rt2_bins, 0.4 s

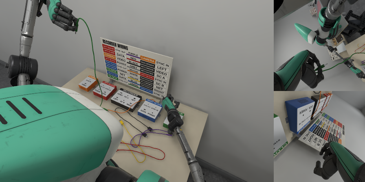R 658 -74 189, 98 -12 -17, 12 99 0, 11, tips 18 29 106, 18 66 108, 6 44 74, -10 40 66, -21 39 60. L 381 280 668, 42 -71 -57, 87 50 2, 0, tips 18 -35 106, 19 -54 108, 6 -45 62, -10 -43 56, -22 -42 51. Base. Camera -21 -220 917, 61 37 -70, 51 -86 -1

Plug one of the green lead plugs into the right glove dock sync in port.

0 128 128 128 128 128 128 226 128 128 128 128 128 128 128 128 128 128 128 128 128 128 128 128 128 128 128 128 128 254 128 128 128 128 128 128 128 128 128 128 128 128 128 128 128 128 128 128
